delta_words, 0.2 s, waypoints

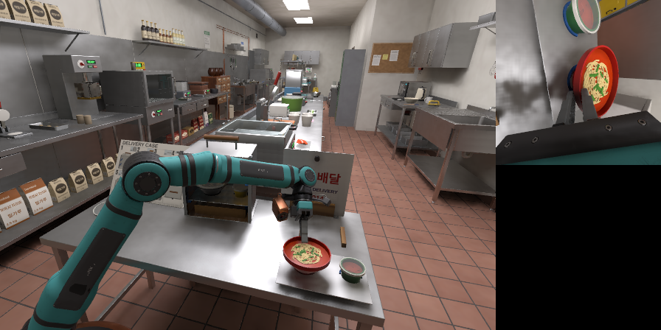R 197 552 714, -5 70 -71, -5 -71 -70, 13. Base. Camera 634, 0 36 93, 100 -1 0

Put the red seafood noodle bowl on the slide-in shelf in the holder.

R right 1 down 6 away 5 tipnear 1 close 13 B500500500
